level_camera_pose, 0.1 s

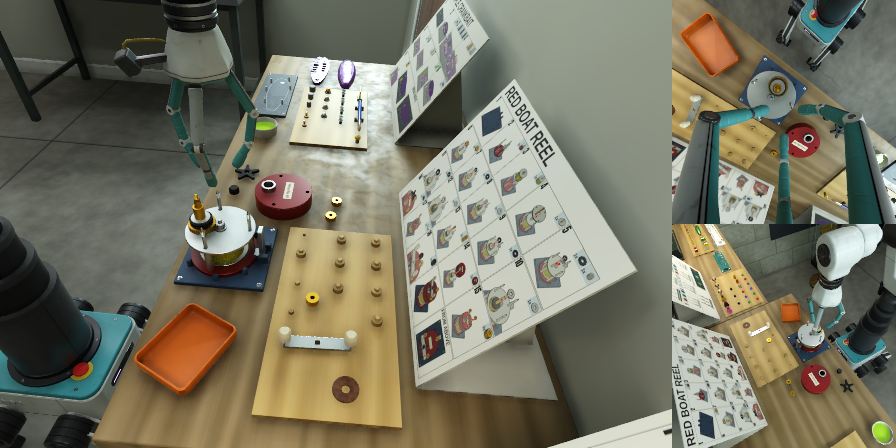R -160 366 512, 0 100 0, -3 0 100, 50, tips 0 -32 200, 27 15 200, -27 16 199. Base. Camera 530, 4 68 73, 100 -6 0
R460591378500600500497500600050t500500500i500500500m500500500 B500500500

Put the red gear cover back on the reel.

R472592394500600500481500598080t500484500i515509500m485508500
